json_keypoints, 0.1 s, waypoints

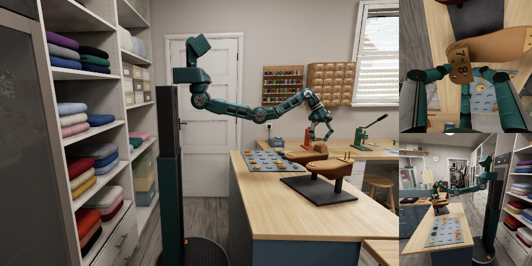R 709 -91 1161, -1 0 -100, -90 44 1, 39, tips 0 -39 152, 20 11 153, -18 11 152. Base. Camera 141 -1209 1433, -6 98 -21, 100 6 -2
{"arm": {"points": [709.7, -91.9, 1281.3, 735.1, -104.4, 1161.1, 682.2, -78.5, 1161.6], "thumb": [0.0, -39.2, 152.0], "index": [19.8, 11.4, 152.9], "middle": [-18.4, 10.6, 152.3]}, "base": [0.0, 0.0, 0.000]}

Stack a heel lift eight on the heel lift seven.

{"arm": {"points": [719.8, -110.4, 1276.0, 734.9, -122.0, 1155.4, 695.1, -102.1, 1156.8], "thumb": [0.0, -27.1, 148.7], "index": [9.2, 5.7, 148.2], "middle": [-11.3, 6.6, 149.4]}, "base": [0.1, 0.0, -0.001]}
